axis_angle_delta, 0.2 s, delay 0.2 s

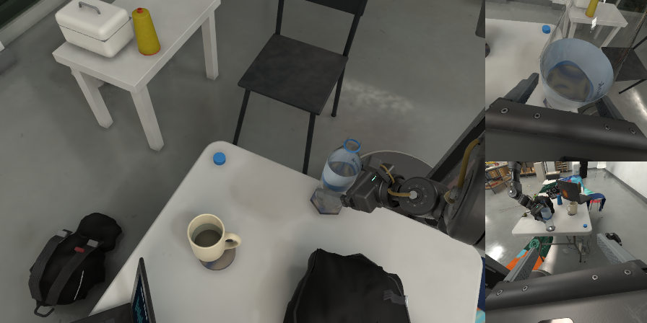R 464 -62 363, -9 92 -37, 98 14 12, 110. L 265 433 114, 77 -24 -60, -30 -95 0, 98. Camera 270 911 826, 24 -49 -84, -89 -45 1

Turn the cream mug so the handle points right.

right position: 0.0 0.0 0.0
left position: -1.3 0.4 1.2; rotation: -0.97 0.02 0.24 0.1; gripper: 10.9
